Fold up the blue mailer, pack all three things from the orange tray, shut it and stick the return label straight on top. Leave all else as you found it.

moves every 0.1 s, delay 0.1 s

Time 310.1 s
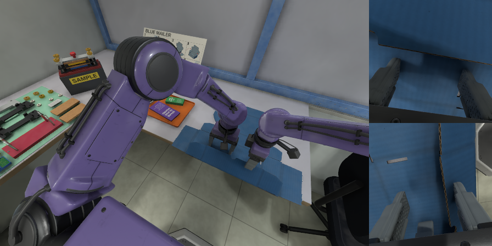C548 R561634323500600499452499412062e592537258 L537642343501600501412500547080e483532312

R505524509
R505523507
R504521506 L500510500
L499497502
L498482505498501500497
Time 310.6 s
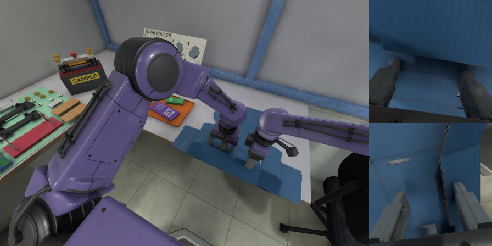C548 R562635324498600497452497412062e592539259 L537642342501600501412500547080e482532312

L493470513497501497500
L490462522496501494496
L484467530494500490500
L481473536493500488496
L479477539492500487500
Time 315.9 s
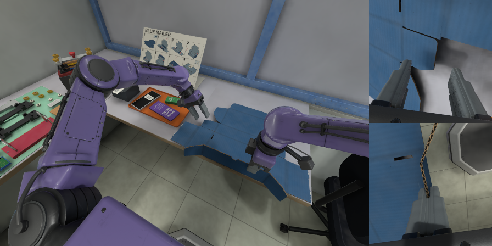C548 R552618305499600497452497412002e590523243 L522634376552581472429559539052e445553335

L529499485501500501500
L517486490501500502500
R498505501 L510477493503500506497
R498510502 L509475493505500511500e516474489
R499516502 L514479491508500516500e527471485
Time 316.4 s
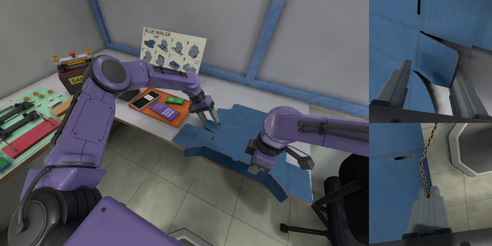C548 R552619305500600495452496413002e590524244 L531632371549583474427555540050e451548333

R500518501 L517486491510500520500
R501519500501500501500 L521495489512500522500
R500519500 L522503489513500523500
R500520500 L521513489513500524500
R499518500e501509509 L517519492512500524500
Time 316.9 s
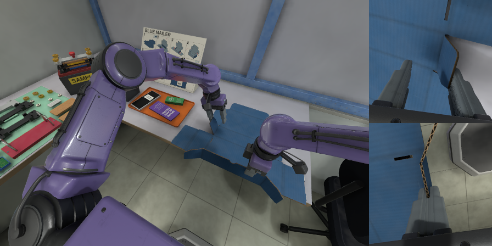C548 R552626305498600497452497412002e590526247 L538629367524596487416528546050e468540325

R500514500 L503525499508500522500
L491528506503500519500
L487528508499500513500
L491526506
hold
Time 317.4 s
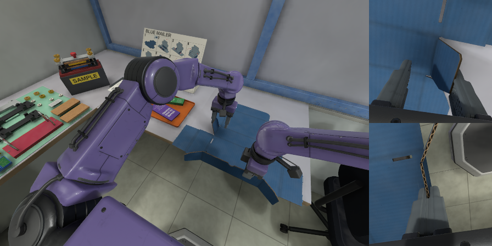C548 R552630306499600498451498413002e591528250 L537633369496600496412498548053e482546322

L506517499498500498475
hold
hold
hold
hold
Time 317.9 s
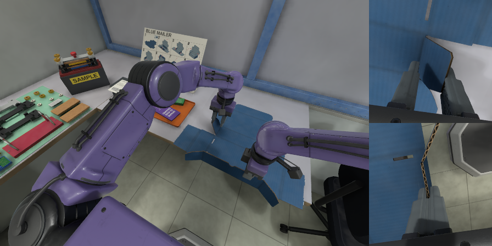C548 R552630305499600497450497413003e591528250 L536633370495600496412497548032e482546322

L506519497497500498474
hold
L504524498
hold
R501502504499498500540
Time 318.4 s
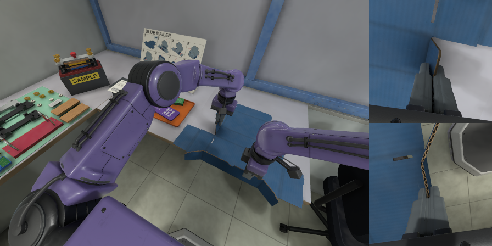C548 R552630306499600498450498413003e591528251 L538632370496600495413499548006e481546323

R500502505499498500540 L498525502
R501502505499498500540
R501502505499499501540 L498525502500499500506
R502502504499499501540
R502502504499500501519 L500525501500499501500
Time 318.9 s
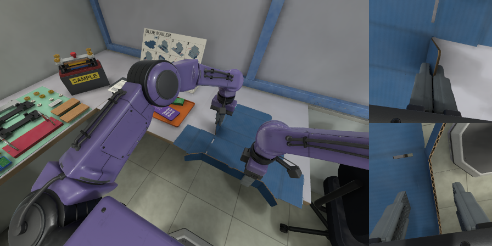C548 R552630306499600498452497412084e591528251 L537632370498600494413501549006e481546323

hold
hold
R499511513503500498500
R492527527509500495500
R485536539510500494500
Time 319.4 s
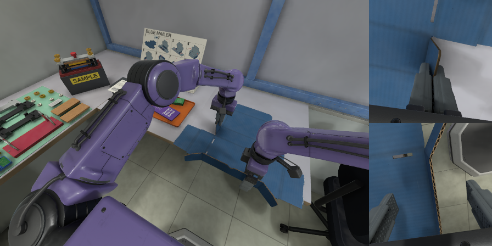C548 R551632308500600500452500412094e589528253 L538632370497600495413500549006e481546323

R480534545
R482528538
R487527524e488520522
R494524511500500501500e495515514 L498523499
R498517504 L496519495
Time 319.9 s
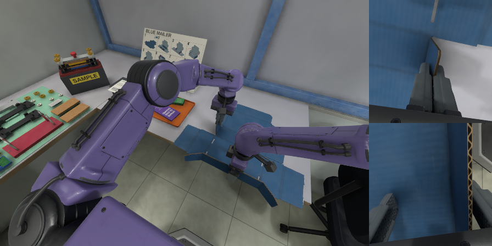C548 R545643319504600507452508413092e580535264 L538632370497600494413500549006e481546323

L493515489501499500500
R500512503 L489511482503499499500
L485509475505499498500
L480510470506499498500
R500511503 L478513468507499497500
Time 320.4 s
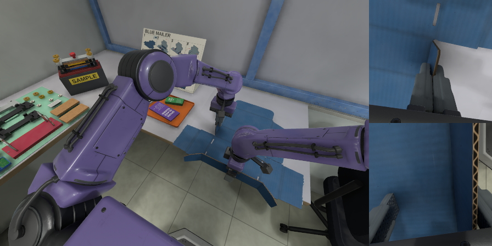C548 R544643319505599509452511413092e578534263 L536630365502600502412501548005e477535318

L477518467506499497500
L478524468506500497500
L481531472506500497500
R500511503 L485535477506501497500
L488537483505500498500
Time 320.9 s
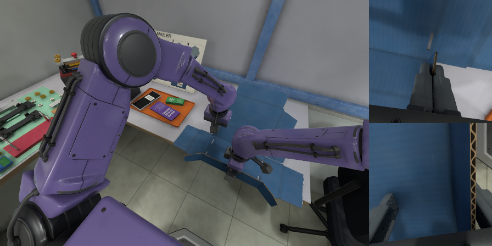C547 R545644320506599510452511413094e579535265 L529630354510598518412500548006e474521308

L492537489504500498500
L495536495502500499500
L499532500
L500524501
L501521503
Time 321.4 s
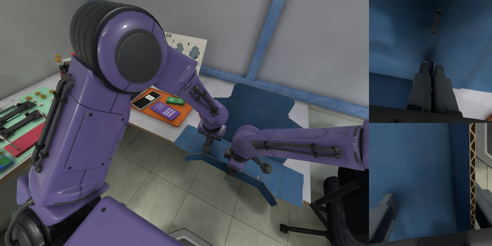C547 R545644320506599510452511413094e579534264 L526636348513596524412500548008e478520302

L501521504
L502520506
L503518507
hold
hold
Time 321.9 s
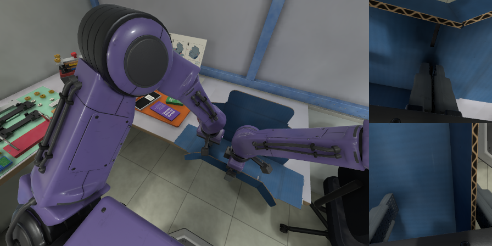C547 R545644320505599510451511413094e579534264 L525639347513596524412500548007e480520302

L503515507498500501500
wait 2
R505492497498501501500 L503513506
R512477490501504500500 L503512506
R527473478504504504500
R540479466508502509500e546476446
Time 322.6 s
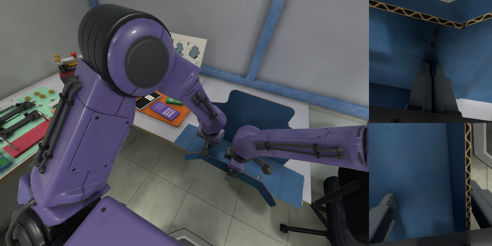C548 R547638316506599512449513415094e580529258 L525639347513596524412500548007e479520301

R549492457508499513500e565490436 L501511503
R553499453508498516500
R553502452506498517500
R551503455503498517486
R544504475498499516500
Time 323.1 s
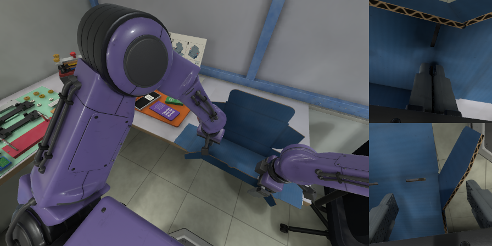C548 R565635299488597522448513416094e607530229 L525639347513596524412500548007e479520301

R536504500494499514480
R525503521493500509500
R515502532
R505502539
R497502544
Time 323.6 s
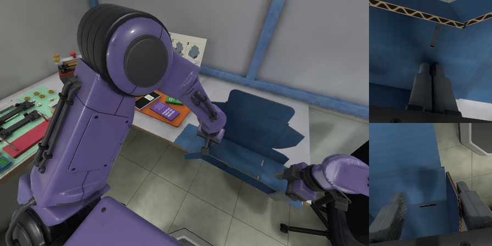C548 R576636300474595517447501415070e615540225 L525639347513596524412500548007e479520301

R485502547e486505542
R473502545e482503543
R468502537
R473502526
R497502507
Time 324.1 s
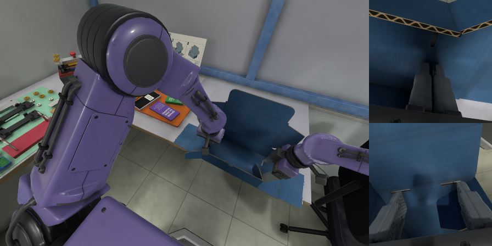C548 R569636315474595516448500415070e608541241 L525639347513596524412500548007e479520301

R524501490500500501514
R547502475
R560502467500500501523
R563502465500500500500e527513445
R562501471e523515450
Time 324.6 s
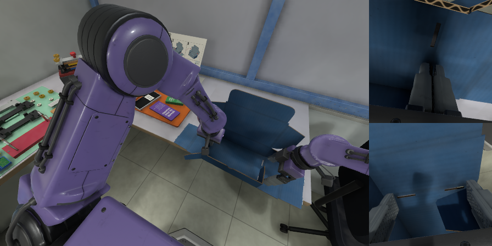C548 R580636309473595517447500415094e615543228 L525639347513596524412500548007e479520301

R556502493
R546502518
R524503534
R500503536
R478503526502500504500
